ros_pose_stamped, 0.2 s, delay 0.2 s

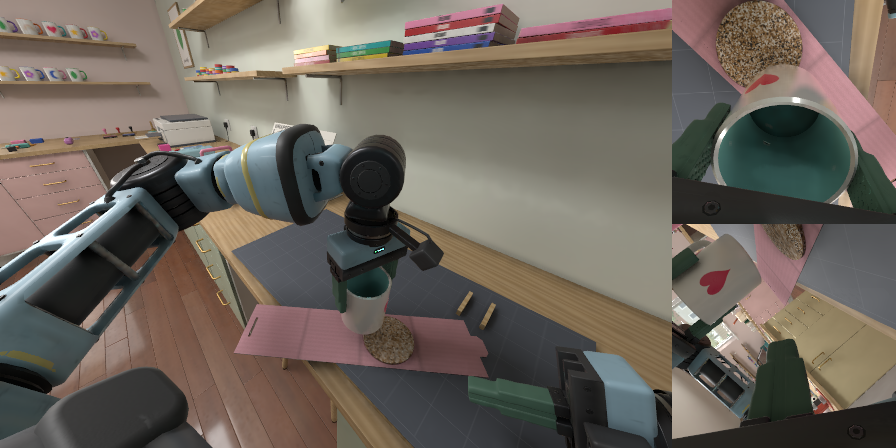R 402 -41 962, -8 93 -36, -33 -37 -87, 0. L 460 132 972, 1 0 -100, -85 52 -1, 79. Base. Camera 214 45 1264, 74 43 -52, 50 -87 0
right_pose: {position: {x: 0.4017, y: -0.0406, z: 0.9619}, orientation: {x: -0.817, y: 0.117, z: 0.127, w: 0.550}}
right_gripper: {position: 0.0000}
left_pose: {position: {x: 0.4601, y: 0.1324, z: 0.9723}, orientation: {x: -0.488, y: 0.873, z: -0.005, w: 0.004}}
left_gripper: {position: 0.0794}
base: {forward: 0.0000, left: 0.0000, turn_left: 0.000}

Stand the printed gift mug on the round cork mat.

right_pose: {position: {x: 0.4019, y: -0.0407, z: 0.9619}, orientation: {x: -0.817, y: 0.117, z: 0.127, w: 0.550}}
left_pose: {position: {x: 0.4523, y: 0.1001, z: 0.9669}, orientation: {x: -0.352, y: 0.936, z: -0.005, w: 0.003}}
left_gripper: {position: 0.0639}
